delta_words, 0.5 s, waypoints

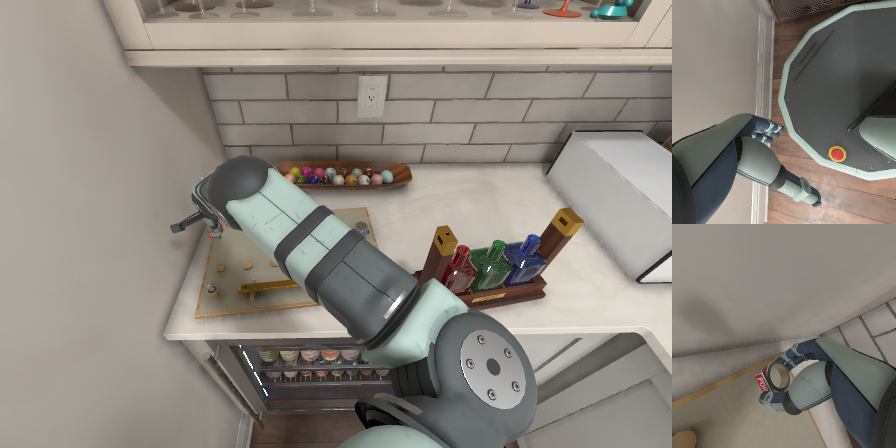R -318 578 552, -1 100 0, -50 0 87, 37, tips 13 13 104, 20 63 105, 5 62 105, -9 36 47. L -95 1082 -247, 48 79 -37, 63 -61 -49, 81, tips 13 10 103, 18 -89 104, 3 -89 105, -11 -90 102. Base. Head -52 45. Camera 1562, 0 71 70, 100 0 0

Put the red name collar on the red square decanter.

R right 0 tipaway 0 close 15t501515497i499492499m500492498r500499500 L right 0 B500501445
